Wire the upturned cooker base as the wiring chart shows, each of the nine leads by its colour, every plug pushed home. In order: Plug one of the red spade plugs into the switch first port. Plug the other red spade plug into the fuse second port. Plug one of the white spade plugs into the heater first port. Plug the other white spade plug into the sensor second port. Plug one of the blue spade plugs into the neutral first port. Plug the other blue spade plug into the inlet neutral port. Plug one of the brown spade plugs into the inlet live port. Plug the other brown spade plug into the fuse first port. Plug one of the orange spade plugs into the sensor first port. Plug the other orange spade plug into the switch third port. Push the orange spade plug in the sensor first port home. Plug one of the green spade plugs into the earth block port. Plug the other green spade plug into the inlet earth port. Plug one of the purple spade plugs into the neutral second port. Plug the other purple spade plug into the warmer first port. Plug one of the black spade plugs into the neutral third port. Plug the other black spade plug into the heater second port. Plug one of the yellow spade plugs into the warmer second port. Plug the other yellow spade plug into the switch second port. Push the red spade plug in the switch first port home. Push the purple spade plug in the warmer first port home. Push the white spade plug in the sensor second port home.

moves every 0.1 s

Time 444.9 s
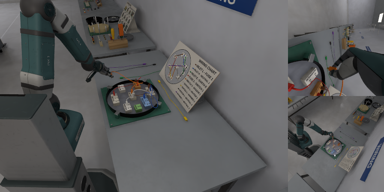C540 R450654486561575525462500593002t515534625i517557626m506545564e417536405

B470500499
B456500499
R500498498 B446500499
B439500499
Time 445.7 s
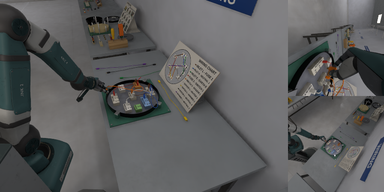C540 R449654443561575525462500593002t515534625i517557626m506545564e416536364

B471500500
B486500500
hold
Rt502508498
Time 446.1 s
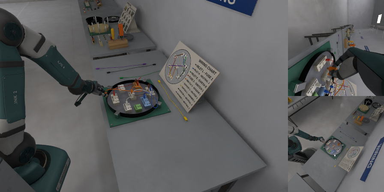C540 R449654438561575525463500593002t515534625i517557626m506545564e416536356

hold
hold
hold
hold
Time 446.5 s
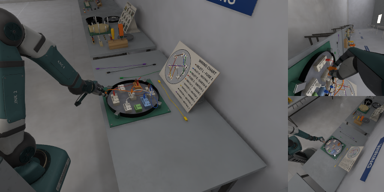C540 R449654438561575525463500593002t516534625i517557626m506545564e416536356

hold
hold
R504504511500499499500t501510497i501491497
R509509523500498497500i501490497m500500499
R512519529500498497500t501511497
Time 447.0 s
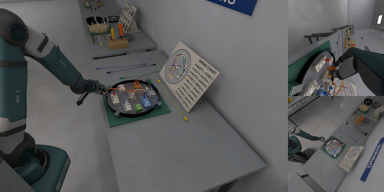C540 R451655443562574525461501592002t516534625i516557626m506545564e417538361

R511527526500498497500i501489496
R507532515t501513496i502487495
R504533506t501515495i502485494
R506525503500501500500t501513496i502487495m500500499
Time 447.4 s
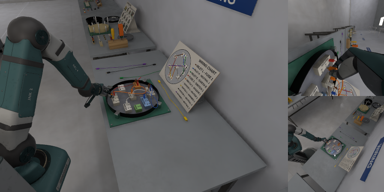C540 R455667450564573526460502592002t516534625i516556626m506545564e422547374

R510515504500502500500t501510497i502491497
R512506504
R510501503500502500500
R506499502
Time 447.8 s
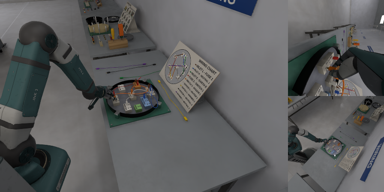C540 R459671451564573524462502593002t516534625i517557626m506545563e425550377

hold
hold
hold
hold
R500503500503501500500
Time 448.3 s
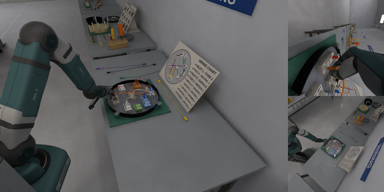C540 R459671452564573524463502593002t516534625i517557626m506545563e425550377

R500505500506502501500
R500507500
R500507501
R500505500
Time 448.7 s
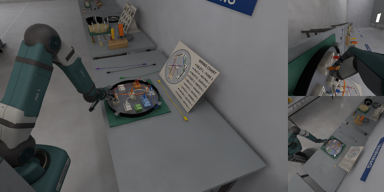C540 R459674452564572527465497593002t515534625i517557626m506545563e426553379

Rt502511497i501489496
R500502500500500500500t503513496i501487495
Rt503515495i502485494
R500501500t504517494i503483493
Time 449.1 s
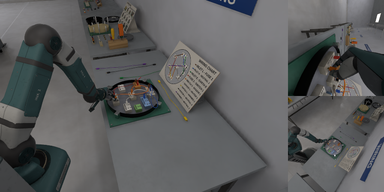C540 R459674452564572527465497593001t514534625i516557626m506545563e426553380

Rt504519494i503482493
Rt504521493i504480492
hold
Rt504521492i504478491
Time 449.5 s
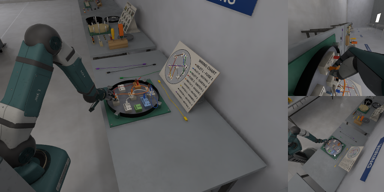C540 R459674452564572527465497593001t515535624i517557626m506545563e426553380

R500502499501501501500t504522492i503477490
R500503499503503503500i503476489
R500504499505504504500
R500505498505504504500
